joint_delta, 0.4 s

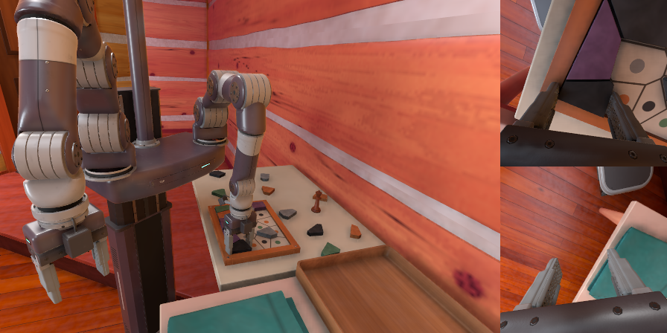R joints 38 12 21 117 0 30 -37, 307 -383 251, -1 0 -100, 1 100 0, 65. L joints -26 51 25 116 0 -12 6, 300 73 36, 0 0 -100, 34 94 0, 67. Torso joints 888. Base. Camera 731 -504 614, -53 76 -38, 80 59 5

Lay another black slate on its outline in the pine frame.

R499501500499500501501500 L501503499496500502499515 B500500500
